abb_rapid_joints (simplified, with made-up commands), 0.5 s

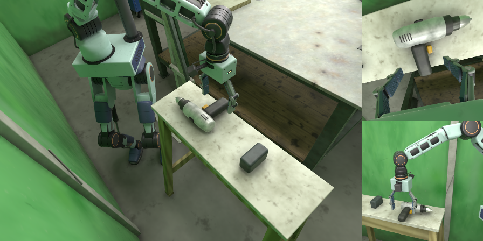R joints -50 44 23 76 -18 64 -61, 293 529 946, 0 0 -100, -70 -71 0, 112. Torso joints 342. Camera 837 547 1541, -60 -18 -78, -11 98 -14
MoveAbsJ [-49.9,43.9,22.7,76.1,-17.6,63.5,-60.7], v10, fine, tool0;
g_MoveTo 111.9;
Set_torso [341.8];

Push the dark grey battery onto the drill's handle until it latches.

MoveAbsJ [-49.2,39.4,18.5,74.0,-11.6,61.6,-40.4], v150, fine, tool0;
